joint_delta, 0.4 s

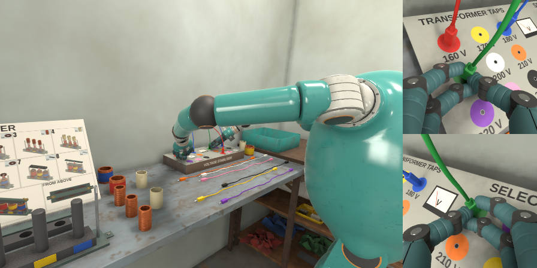R joints 82 33 -87 47 122 -23 74, 717 -67 73, 55 54 -64, 51 -82 -25, 0, tips 0 -5 142, 12 13 148, -12 -4 141. L joints 75 52 -83 67 -65 24 -101, 666 178 69, 52 -51 -68, -48 -84 26, 0, tips 0 5 142, 12 -13 147, -12 5 142. Torso joints 483. Base. Camera -166 860 411, 71 -67 -21, -68 -73 5

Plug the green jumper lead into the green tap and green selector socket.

R524521477533491498535500t500528481i500467481m500486490 L528517475521504504520500t500471480i500531483m500515490 T497
